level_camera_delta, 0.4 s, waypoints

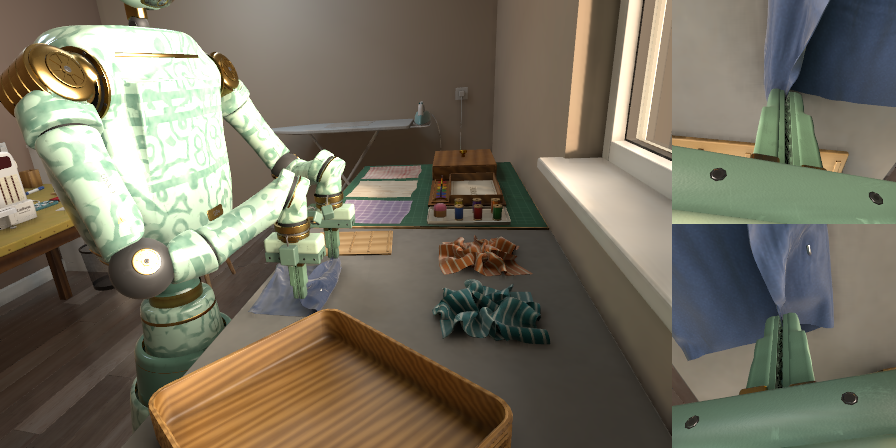R -107 412 793, 0 100 -1, 97 0 -25, 2. L -40 414 989, 0 100 1, -97 -1 25, 2. Base. Camera 454, -3 33 95, 100 8 0

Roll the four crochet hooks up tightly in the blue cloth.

R498505500500500500498 L499502500500500500503 B500500500
